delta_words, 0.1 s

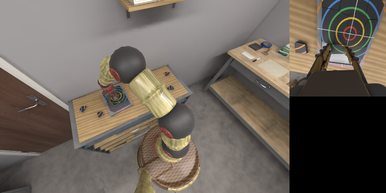R -257 814 435, 0 100 0, 73 0 68, 53. Base. Camera 870, 0 86 51, 100 0 0

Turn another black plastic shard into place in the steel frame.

R down 1 near 1 tipaway 0 open 15 B500500500
